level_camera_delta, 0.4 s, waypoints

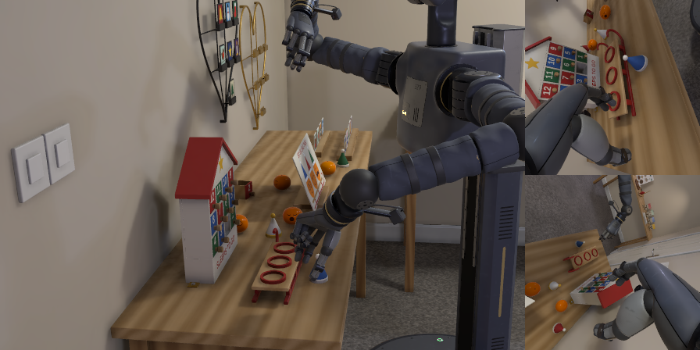R 71 235 1786, -42 90 -9, 21 0 -98, 72, tips 15 3 125, 23 90 125, 6 90 126, -10 40 66, -22 39 60. L 70 561 1229, -41 91 -9, 21 0 -98, 72, tips 15 -3 124, 24 -90 126, 6 -90 126, -10 -40 66, -21 -39 59. Base. Camera 667, -1 29 96, 100 4 0

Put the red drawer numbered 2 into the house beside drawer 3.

R500500500500500500501t500499500i500500500m500500499r500500500l500500500 L568499515500500500501t500500500i500500500m500500500l499500500 B500500500
